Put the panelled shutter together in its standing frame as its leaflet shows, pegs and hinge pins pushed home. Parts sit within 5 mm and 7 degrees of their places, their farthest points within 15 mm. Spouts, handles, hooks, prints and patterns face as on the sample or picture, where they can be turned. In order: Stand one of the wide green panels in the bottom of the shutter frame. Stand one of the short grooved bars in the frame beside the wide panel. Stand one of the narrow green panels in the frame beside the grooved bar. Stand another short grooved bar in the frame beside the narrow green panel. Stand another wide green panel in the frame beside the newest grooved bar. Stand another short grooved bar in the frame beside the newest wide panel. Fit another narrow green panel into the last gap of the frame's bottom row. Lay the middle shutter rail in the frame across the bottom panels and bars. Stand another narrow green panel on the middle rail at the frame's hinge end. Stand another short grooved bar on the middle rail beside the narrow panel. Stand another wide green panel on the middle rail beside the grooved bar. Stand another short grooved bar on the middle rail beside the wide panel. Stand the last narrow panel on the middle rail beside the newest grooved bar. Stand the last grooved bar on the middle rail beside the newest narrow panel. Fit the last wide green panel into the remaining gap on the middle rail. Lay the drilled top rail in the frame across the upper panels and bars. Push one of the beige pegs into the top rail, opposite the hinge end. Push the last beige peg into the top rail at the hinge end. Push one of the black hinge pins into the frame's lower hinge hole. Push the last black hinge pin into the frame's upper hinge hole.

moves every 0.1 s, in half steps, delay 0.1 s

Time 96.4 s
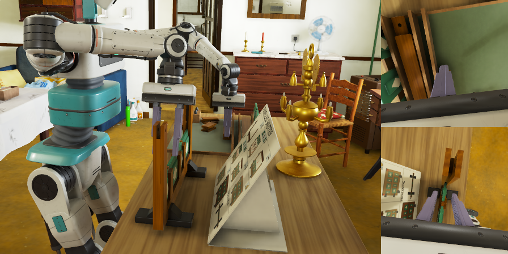C517 R486592485495596471401500515038e419521477 L541630646500600500401500511000e495532697

L505500553
L507500553
L507500553e481514536
L507500551
L506500549
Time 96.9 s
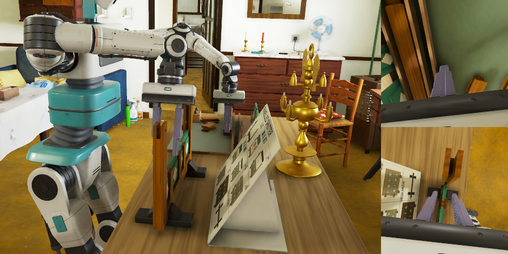C517 R486592485495596471401500515038e419520477 L543630661500600500401500511000e490533706

L505500539
L504500529
L502492514
L500476502
L500462498
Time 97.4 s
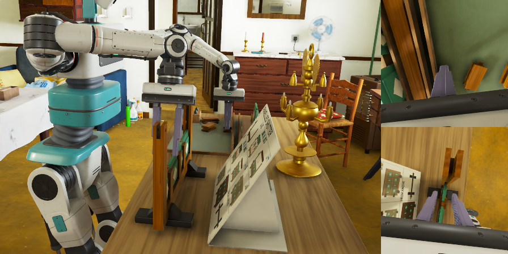C517 R486592485495596471401500515038e419520477 L544630671500600500401500511000e487534711

L501458508
L504464533
L508478564
L511488586500500500540
L513490599500500500540
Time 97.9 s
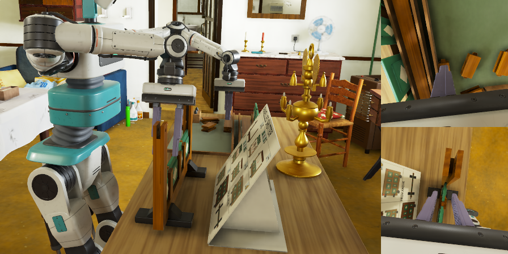C517 R486592485495596471401500515038e419520477 L545620678500600500401500511000e483532715

L513488603500500500540e474500527
L513488603500500500540e479500521
L513488603502500500524e484504516
L511490602e486504512
L513488601
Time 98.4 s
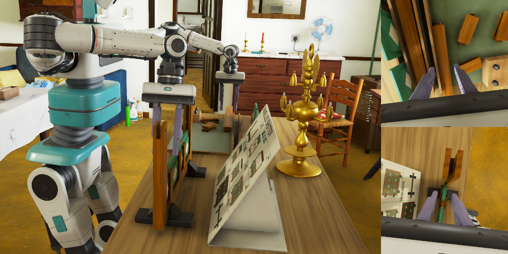C517 R486592485495596471401500515038e419521477 L548617706500600500401500511052e477533722

L513488599
L511494586
L507502566
L505512541
L504524519
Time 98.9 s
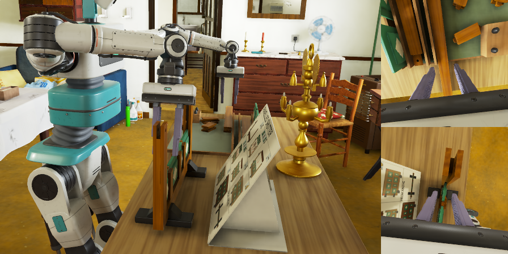C517 R486592485495596471401500515038e419520477 L550615730500600500401500511052e477535722

L503522506
L502510500
hold
hold
hold
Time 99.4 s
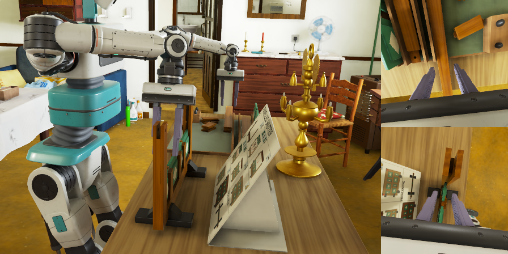C517 R486592485495596471401500515038e419520477 L551619732500600500401500511052e478537721

L502512502
L503526504
L504540503
L502548500
L500546500
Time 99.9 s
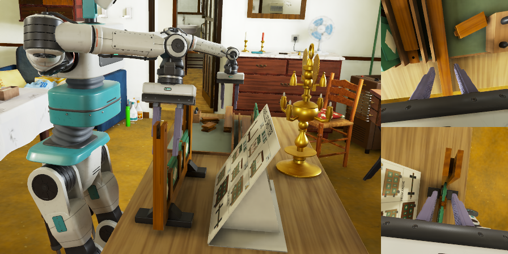C517 R486592485495596471401500515038e419520477 L551624733500600500401500511052e479539720

L500540500
L500530500
L500520500
L500510500
hold
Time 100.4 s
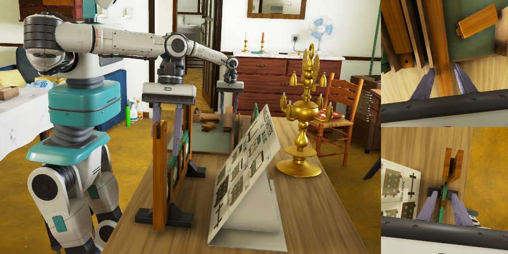C517 R486592485495596471401500515038e419520477 L551634733500600500401500511052e481544718

hold
L500500500498500500460
L500500500498500500460
L500500500500500500460
hold
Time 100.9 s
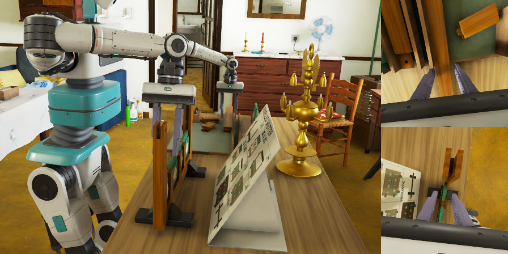C517 R486592485495596471401500515038e419520477 L551634733500600500401500511048e481544718

L500500500500500500463
hold
R500498502500498500509 L500498500
R504490517501496496500 L500486500
R508480533505492493500 L500470500
R513464556508486487500 L500456500
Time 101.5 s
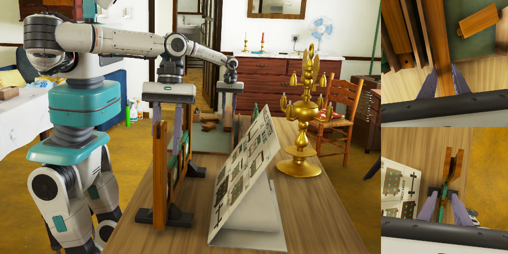C517 R486591486497596471401501514038e419520477 L552633733500600500401500511035e481544719

R518452577511480481500 L500446500
R522446590513478480500 L500440498
R522444592515478478500 L497438494500498502500e493470505
R522444594515476478500 L490442472499494504500e493468507
R522442594515476478500 L480448451497492508500e493474507
